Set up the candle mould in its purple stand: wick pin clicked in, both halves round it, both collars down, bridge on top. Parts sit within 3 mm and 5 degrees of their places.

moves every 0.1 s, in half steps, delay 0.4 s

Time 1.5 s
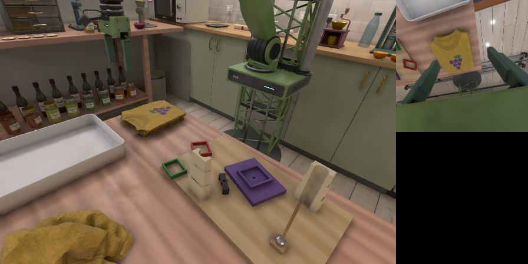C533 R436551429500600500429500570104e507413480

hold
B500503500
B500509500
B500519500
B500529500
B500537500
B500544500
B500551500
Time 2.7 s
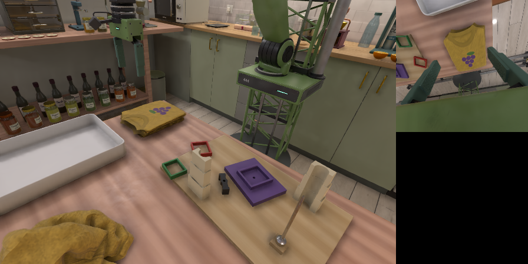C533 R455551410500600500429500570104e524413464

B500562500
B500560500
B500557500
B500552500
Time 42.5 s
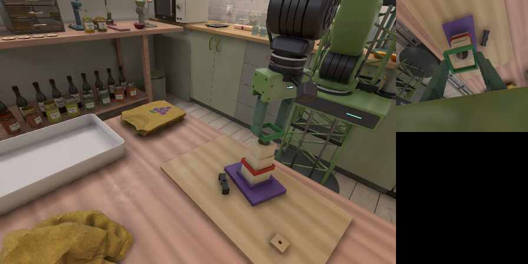C533 R542565351500600500409500459057e589410403

R500522500
R500530500
R500538500
R500538500
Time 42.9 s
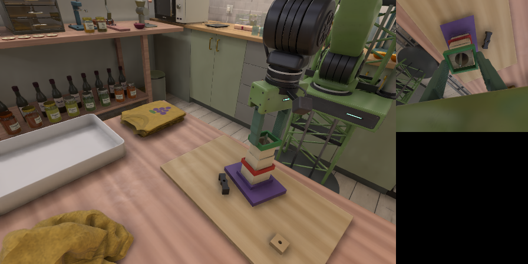C533 R542570351500600500409500458057e587412401

R499538498
R499534498
R500524500
hold
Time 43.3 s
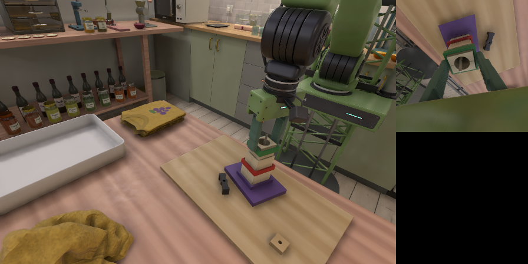C533 R542575352500600500409500458057e584415398

hold
R499510498500500500519
R499504498
R500498500
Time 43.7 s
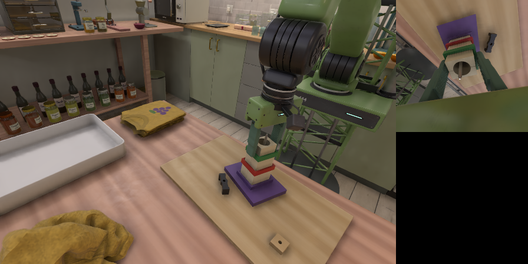C533 R542578352500600500409500458057e583416396

hold
hold
hold
hold
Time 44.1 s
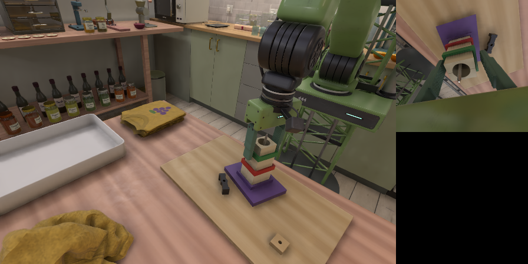C533 R542578351500600500409500458076e583417396

hold
R500478500500488500500
R497456500500472500500
R488448504500456500500
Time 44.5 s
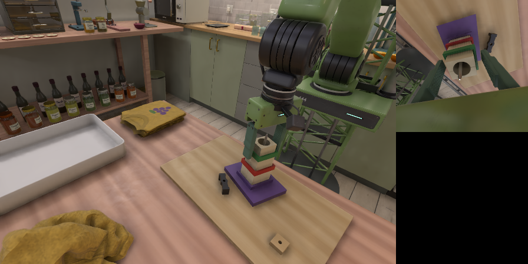C533 R542578351500600500409500458076e583416396

R472460506500442500500
R451486508500438500500
R434518506500438500500
R432552494502436499500
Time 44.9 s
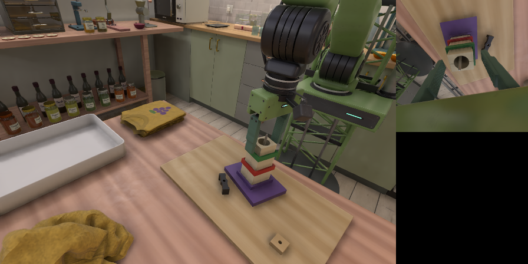C533 R541570352500600500420500441076e586413401

R444568483500436500500
R458580472500436500500
R470582470500438500500
R482570476498450501500
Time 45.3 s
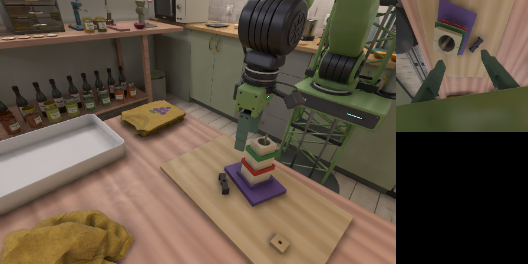C533 R527575352500600500463500407076e578417400

R490554487498462501500
R495526496498480501500
R498508497
R500498500500500500500
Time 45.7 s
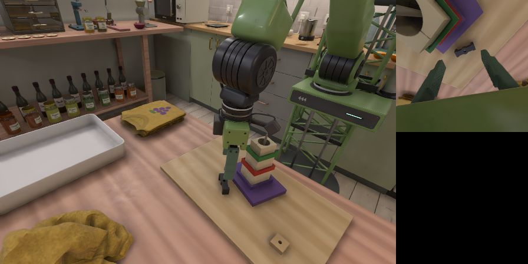C533 R521592346501600500504500400076e567430391

R500500500
R500504500
R501516502
R501530502
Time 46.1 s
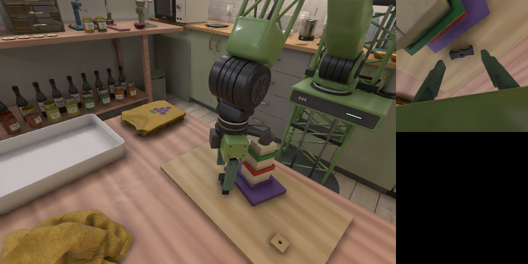C533 R520594346500600500510500400076e565433389

R500536500
R500532500
R500524500
R500516500500500500460
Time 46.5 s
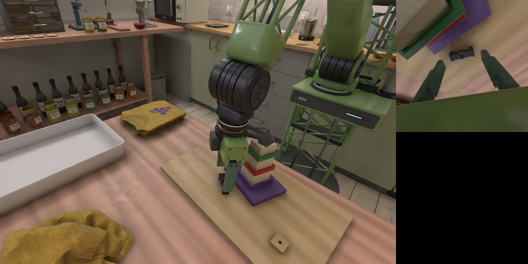C533 R520598346500600500510500400076e563435388

R500508500500500500460
R500502500500500500460
R500500500500500500460
R500500500500500500460
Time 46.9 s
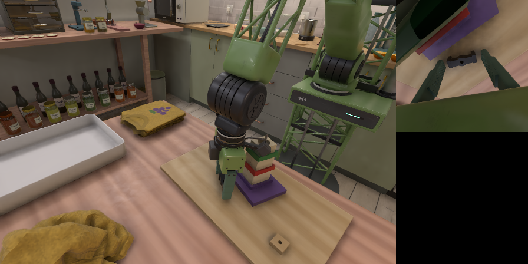C533 R520603346500600500510500400076e561439385

R500500500500500500490
R500500500500500500490
R500500500500500500490
hold
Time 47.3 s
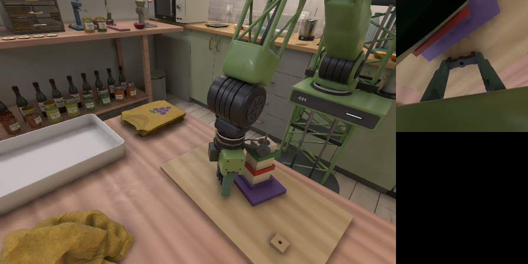C533 R520603346500600500510500400055e561439385

hold
R497476500500496500500
R497450500500492500500
R502426503500488500500
R510412503500484500500
R519402505500484500500
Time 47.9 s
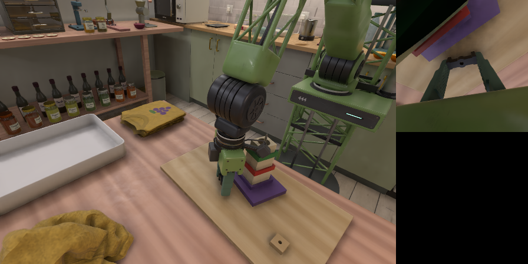C533 R520601346501600500511500401054e561438386

R525402506500484500500
R532408508500482500500
R543412510500482500500
R558430513502484499500
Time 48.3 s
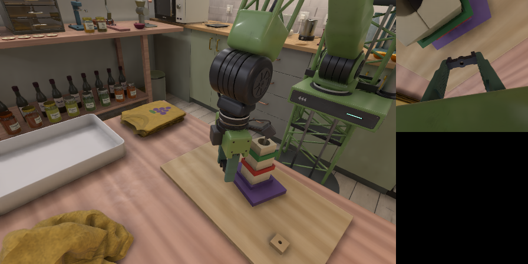C533 R521585346500600500520500402054e571425394

R569452515502484499500
R560482512500486500500
R543506510500490500500
R522512506
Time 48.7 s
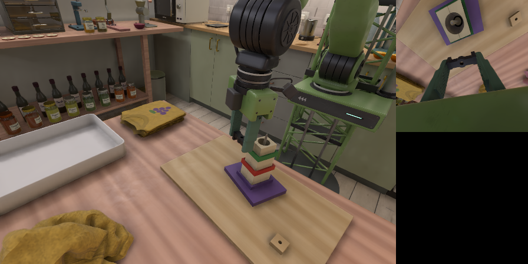C533 R530565349500600500533500406054e584412403

hold
hold
hold
R500514500
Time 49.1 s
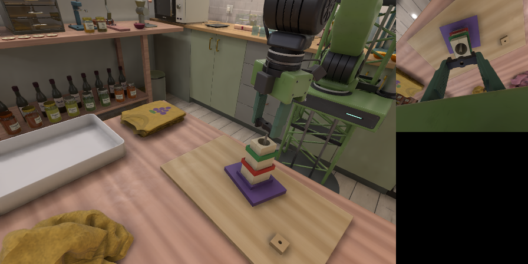C533 R541562351500600500542500409054e590409405

R501526502
R501528502
R498518501
R497514500
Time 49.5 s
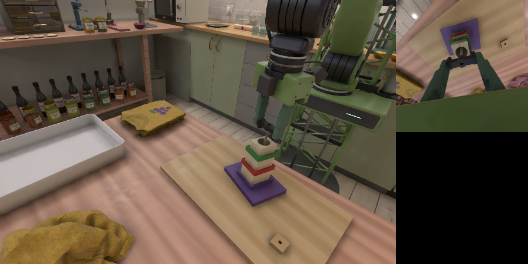C533 R542562351500600500541500409054e590409404

R496514498
R499516498
R499516498
R500514500
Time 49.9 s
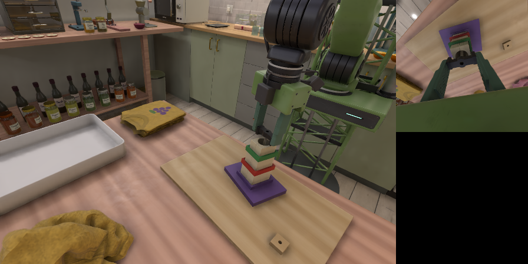C533 R542568351500600500541500409054e588411402

R500510500
hold
hold
R500504500500500500519
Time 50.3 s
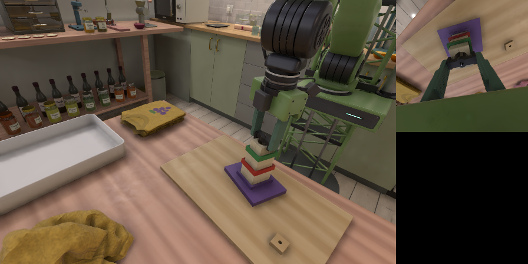C533 R541571351500600500541500409054e586413400

hold
hold
hold
hold
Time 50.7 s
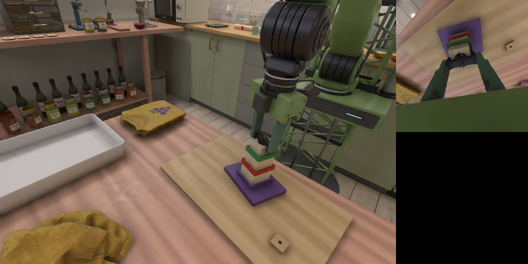C533 R541572351500600500542500409054e586413400

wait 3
R500484500500500500531
R500462500
R502438503
R505428506
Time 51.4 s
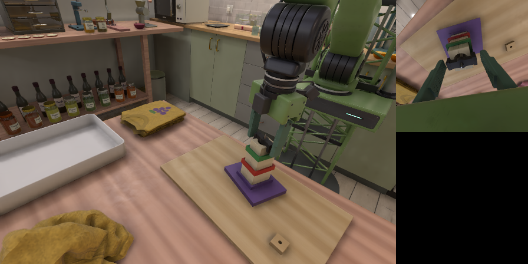C533 R541572351500600500541500409073e586414399

R511434511
R514452515
R510476510
hold
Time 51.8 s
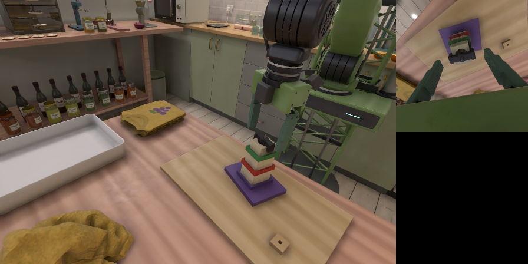C533 R542560352500600500541500409104e592407406

hold
hold
hold
hold
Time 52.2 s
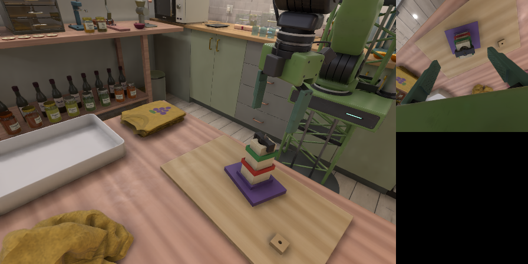C533 R544553354500600500541500409104e596404411

hold
hold
hold
hold
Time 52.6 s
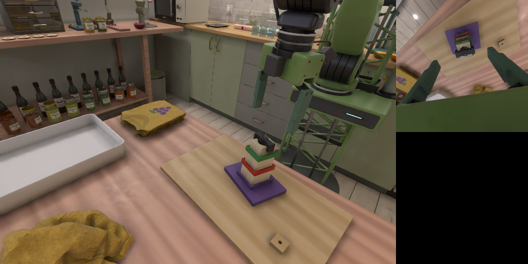C533 R544553354500600500541500409104e596404410

hold
hold
hold
hold
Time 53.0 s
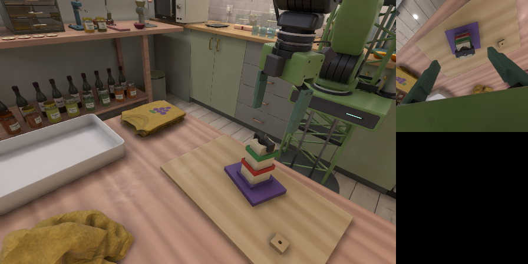C533 R544553354500600500541500409104e596404410

done
